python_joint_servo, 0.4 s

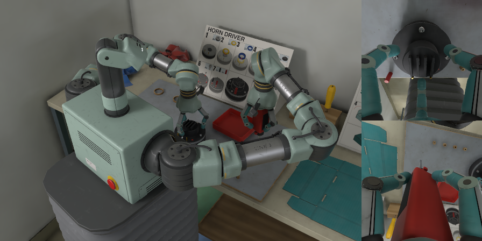R joints 90 38 -72 111 -133 136 123, 449 -172 1053, -1 0 -100, 17 99 0, 41, tips 0 -28 144, 26 13 145, -25 13 145. L joints 84 35 -96 118 -130 102 2, 419 132 892, 0 0 -100, 64 -77 0, 83, tips 0 50 147, 43 -25 147, -43 -25 147. Torso joints 372. Base. Camera -456 -784 1986, 51 57 -64, 71 -70 -5
right.servo_j([1.578, 0.664, -1.257, 1.942, -2.330, 2.370, 2.155])
right.gripper.move(0.041)
right.move_thumb(0.000, -0.028, 0.144)
right.move_index(0.026, 0.013, 0.145)
right.move_middle(-0.025, 0.013, 0.145)
left.servo_j([1.469, 0.616, -1.668, 2.063, -2.272, 1.774, 0.028])
left.gripper.move(0.083)
left.move_thumb(0.000, 0.050, 0.147)
left.move_index(0.043, -0.025, 0.147)
left.move_middle(-0.043, -0.025, 0.147)
torso.move(0.372)
base.move(0.000, 0.000, 0.000)

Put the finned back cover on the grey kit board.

right.servo_j([1.580, 0.663, -1.257, 1.942, -2.329, 2.372, 2.155])
right.gripper.move(0.026)
right.move_thumb(0.000, -0.004, 0.133)
right.move_index(-0.008, -0.005, 0.124)
right.move_middle(0.008, -0.004, 0.124)
left.servo_j([1.469, 0.616, -1.668, 2.064, -2.273, 1.774, 0.029])
left.gripper.move(0.052)
left.move_thumb(0.000, 0.034, 0.146)
left.move_index(0.029, -0.017, 0.146)
left.move_middle(-0.030, -0.017, 0.146)
